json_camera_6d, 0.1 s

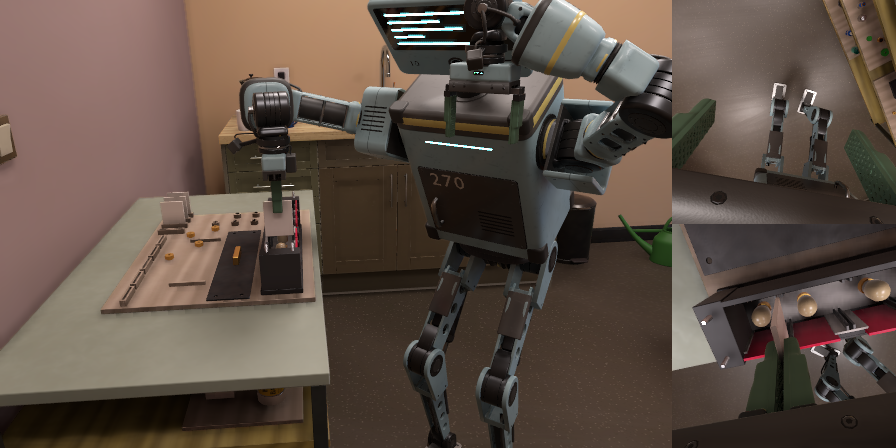R -126 -38 1187, 3 94 34, -7 -34 94, 3. L 259 -162 981, 3 94 34, -78 -20 60, 110. Base. Camera 546, -3 -94 -34
{"right": {"position": [-0.126, -0.038, 1.187], "rotation": [-0.997, 0.048, -0.053, -0.066, -0.341, 0.938], "gripper": 0.003}, "left": {"position": [0.259, -0.162, 0.981], "rotation": [-0.629, 0.284, -0.723, -0.777, -0.196, 0.598], "gripper": 0.110}, "base": [0.000, 0.000, 0.000]}

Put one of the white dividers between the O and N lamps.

{"right": {"position": [-0.127, -0.036, 1.189], "rotation": [-0.997, 0.048, -0.053, -0.067, -0.341, 0.938], "gripper": 0.000}, "left": {"position": [0.259, -0.162, 0.981], "rotation": [-0.629, 0.284, -0.724, -0.777, -0.196, 0.598], "gripper": 0.110}, "base": [0.000, 0.000, 0.000]}
